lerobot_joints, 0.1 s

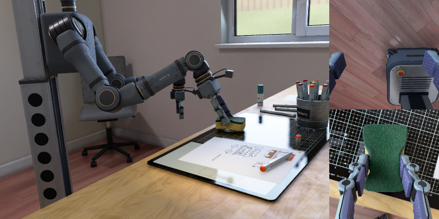R joints 25 21 91 6 -89 27, 620 -389 800, 44 -25 -86, -50 -87 0, 43. L joints 21 0 78 0 -99 0, 532 217 649, 0 0 -100, 0 -100 0, 106. Torso joints 600. Camera 327 -1429 1109, 7 97 -24, 99 -9 -6
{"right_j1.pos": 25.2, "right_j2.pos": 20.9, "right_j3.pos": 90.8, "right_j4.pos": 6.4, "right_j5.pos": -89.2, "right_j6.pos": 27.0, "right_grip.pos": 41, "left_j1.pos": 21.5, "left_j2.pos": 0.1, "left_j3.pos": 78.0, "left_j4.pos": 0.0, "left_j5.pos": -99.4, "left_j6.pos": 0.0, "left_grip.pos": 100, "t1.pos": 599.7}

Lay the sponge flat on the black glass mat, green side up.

{"right_j1.pos": 20.9, "right_j2.pos": 26.6, "right_j3.pos": 94.6, "right_j4.pos": 12.0, "right_j5.pos": -88.8, "right_j6.pos": 28.9, "right_grip.pos": 40, "left_j1.pos": 21.5, "left_j2.pos": 0.0, "left_j3.pos": 77.9, "left_j4.pos": 0.0, "left_j5.pos": -99.3, "left_j6.pos": 0.0, "left_grip.pos": 100, "t1.pos": 599.8}
